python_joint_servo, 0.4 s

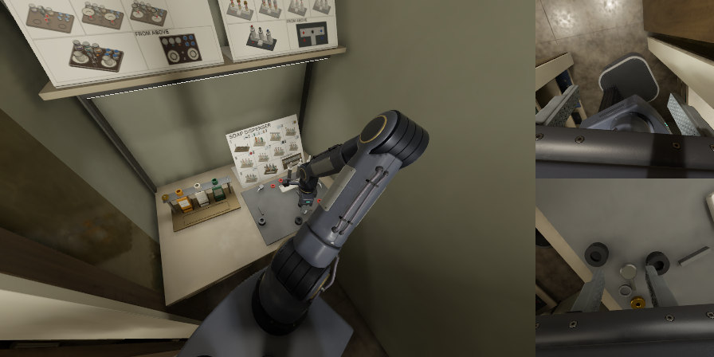R joints 91 23 40 118 -47 36 -62, 231 -488 88, 0 1 -100, 68 -73 -1, 50. L joints 6 -33 -12 112 -26 94 35, 168 385 390, 0 0 -100, 82 -57 0, 110. Torso joints 587. Base. Head -45 48. Camera 25 -57 778, 47 -47 -75, -71 -70 0
right.servo_j([1.596, 0.406, 0.700, 2.058, -0.815, 0.633, -1.087])
right.gripper.move(0.050)
left.servo_j([0.101, -0.582, -0.212, 1.951, -0.449, 1.648, 0.618])
left.gripper.move(0.110)
torso.move(0.587)
base.move(0.000, 0.000, 0.000)
head.move(-0.793, 0.843)

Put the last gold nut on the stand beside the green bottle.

right.servo_j([1.845, 0.495, 0.772, 1.918, -0.803, 0.673, -1.581])
left.servo_j([0.101, -0.582, -0.213, 1.953, -0.450, 1.647, 0.618])
